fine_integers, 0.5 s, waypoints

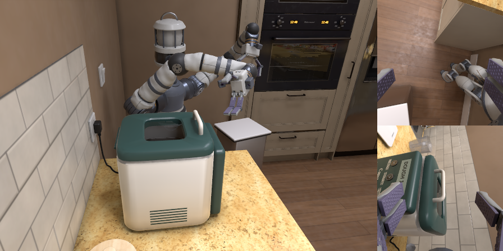R 488 -262 308, 17 -98 -14, -17 -17 97, 100. L 315 272 254, 19 -39 -90, -56 -80 23, 120. Camera 857 -973 578, -54 73 -42, 80 60 1
48789,-26161,30802,17224,-229,2695,10031,31527,27153,25366,26648,-7757,4295,12000

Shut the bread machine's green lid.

done
